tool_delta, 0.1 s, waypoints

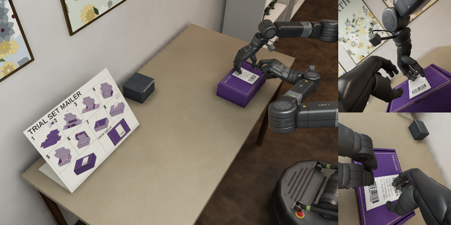R 380 993 1235, 18 98 3, -97 18 -15, 42, tips 15 19 124, 21 77 126, 4 76 126, -13 75 122, -28 77 109. L 428 931 1141, -54 71 45, 55 70 -45, 37, tips 15 -21 125, 24 -73 125, 6 -73 126, -10 -40 66, -21 -39 59. Base. Camera 1089, 0 73 69, 100 0 0

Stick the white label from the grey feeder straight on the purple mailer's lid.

R513480493502500502510t500500500i500509500m499505501r500500500l500500500 L414496488499499499541t500523500i500479500m500478500r500500500l500500500 B500500500
